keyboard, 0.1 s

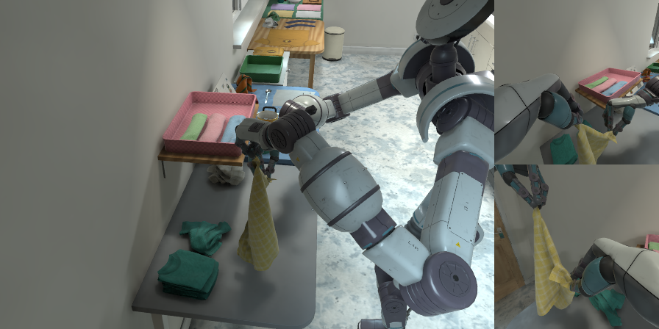R 46 812 1152, -4 78 -63, -94 -25 -24, 0, tips 21 44 154, 30 63 155, 5 61 155. L 18 627 1011, 3 88 47, 83 24 -50, 0, tips 21 -51 154, 30 -63 155, 5 -62 154. Base. Camera 1892, -1 56 83, 100 1 0

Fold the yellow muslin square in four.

R> a1 f3 s3 L> r3 w3
